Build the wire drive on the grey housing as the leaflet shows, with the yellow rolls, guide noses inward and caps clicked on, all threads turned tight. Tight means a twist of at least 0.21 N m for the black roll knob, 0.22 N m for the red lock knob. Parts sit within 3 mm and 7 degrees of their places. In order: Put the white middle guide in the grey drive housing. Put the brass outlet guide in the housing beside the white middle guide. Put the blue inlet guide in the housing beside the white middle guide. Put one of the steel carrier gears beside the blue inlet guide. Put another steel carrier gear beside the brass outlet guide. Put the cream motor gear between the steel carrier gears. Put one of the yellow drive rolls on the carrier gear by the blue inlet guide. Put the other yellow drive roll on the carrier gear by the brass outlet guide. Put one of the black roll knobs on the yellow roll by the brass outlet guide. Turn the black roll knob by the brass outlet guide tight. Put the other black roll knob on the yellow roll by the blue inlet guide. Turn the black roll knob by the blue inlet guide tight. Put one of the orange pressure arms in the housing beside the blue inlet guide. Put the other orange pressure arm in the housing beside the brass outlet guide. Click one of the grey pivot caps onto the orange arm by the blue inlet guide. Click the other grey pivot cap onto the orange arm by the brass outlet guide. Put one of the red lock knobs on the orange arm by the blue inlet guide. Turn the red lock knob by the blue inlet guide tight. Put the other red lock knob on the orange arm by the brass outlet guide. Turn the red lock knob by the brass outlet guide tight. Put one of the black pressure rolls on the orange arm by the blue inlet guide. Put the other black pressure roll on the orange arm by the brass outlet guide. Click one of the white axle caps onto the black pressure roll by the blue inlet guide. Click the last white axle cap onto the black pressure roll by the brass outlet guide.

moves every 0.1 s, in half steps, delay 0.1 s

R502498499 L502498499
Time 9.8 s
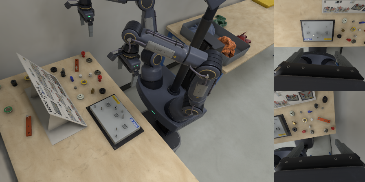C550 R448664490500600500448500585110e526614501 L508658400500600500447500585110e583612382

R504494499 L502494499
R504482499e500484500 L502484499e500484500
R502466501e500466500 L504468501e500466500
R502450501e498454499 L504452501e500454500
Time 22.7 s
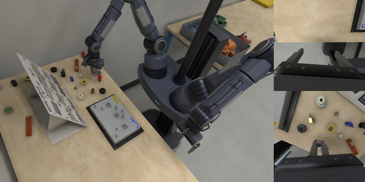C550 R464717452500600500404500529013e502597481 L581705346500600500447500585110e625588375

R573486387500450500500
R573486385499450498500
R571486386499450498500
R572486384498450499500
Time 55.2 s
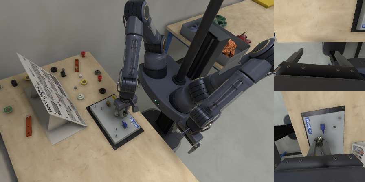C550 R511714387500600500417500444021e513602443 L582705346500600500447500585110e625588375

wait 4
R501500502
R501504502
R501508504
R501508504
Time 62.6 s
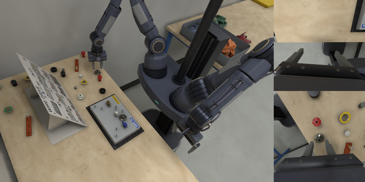C550 R464726478500600500404500471039e500600496 L581705346500600500447500585110e625588375

R502530499e477516484
R502534499e473520483
R502528501e478516488
R502518501e485512494
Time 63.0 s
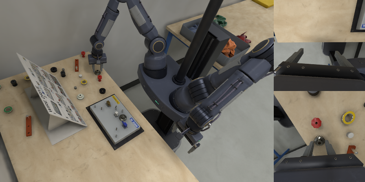C550 R465732477500600500404500471039e496603493 L581705346500600500447500585110e625588375

Re492506498
R502502501
hold
R501498502500500500461
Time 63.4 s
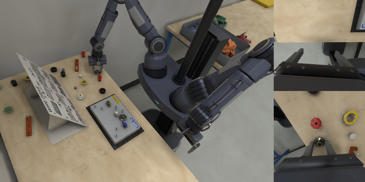C550 R465734477500600500404500471039e494604493 L581705346500600500448500585110e625588375

R501498502
hold
R502500501
hold
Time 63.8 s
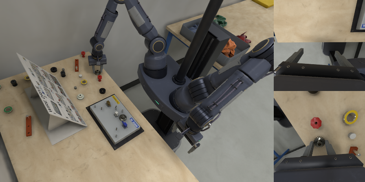C550 R464734477500600500404500471037e493604493 L581705346500600500447500585110e625588375

hold
hold
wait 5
R502482501
R503464497
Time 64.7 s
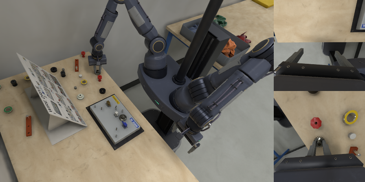C550 R464734477500600500404500471021e493605493 L581705346500600500447500585110e625588375

R509438482500496500500
R520424462500494500500
R535432430500488500500
R550450403498484499500
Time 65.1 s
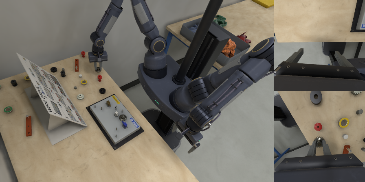C550 R467722472500600500405500468021e502598494 L581705346500600500447500585110e625588375

R556466387498480499500
R557470385500480500500
R557472383500480500500
R557472383500480500500
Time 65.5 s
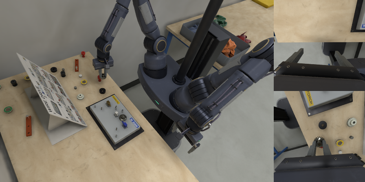C550 R478715449500600500410500456021e507594487 L581705346500600500447500585110e625588375

R559472383498480499500
R557470383498480499500
R557472385498480499500e510504437
R557474385500480500500
